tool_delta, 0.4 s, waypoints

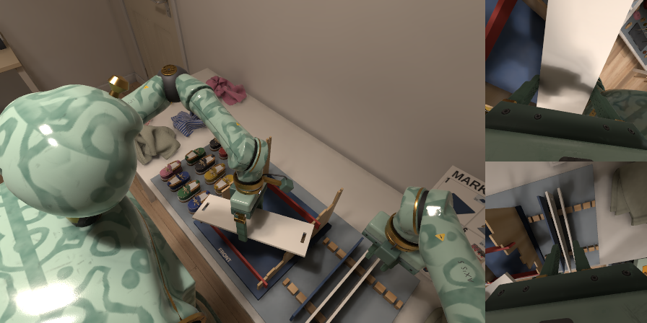R 289 587 214, 0 100 0, 65 0 -76, 26. L 10 607 321, 4 97 -22, -41 -19 -89, 93. Base. Camera 799, -2 76 65, 100 2 0

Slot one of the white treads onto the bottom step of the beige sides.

R500500500500500500500 L449496562518482548490 B500500500
